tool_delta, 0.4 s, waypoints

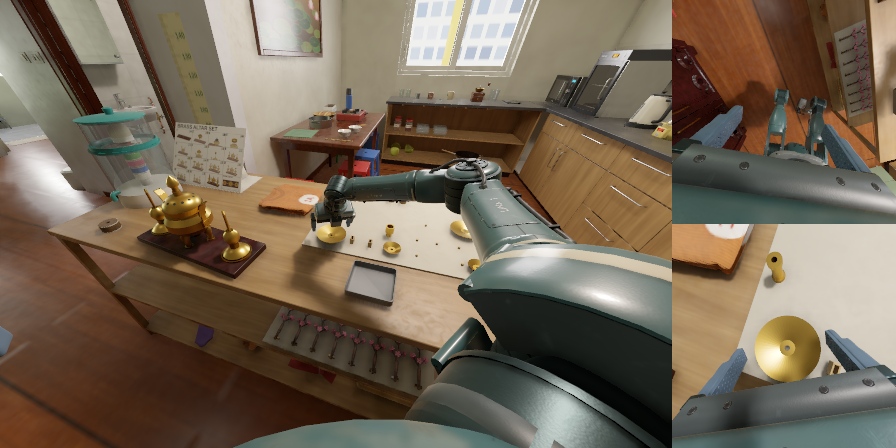R -16 458 622, -11 88 45, 98 0 22, 110. L -299 162 44, 0 100 0, 80 0 60, 110. Base. Head -37 36. Camera 518, 0 59 81, 100 0 0

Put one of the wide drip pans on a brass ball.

R484500530500500500500 B500500500 E501500
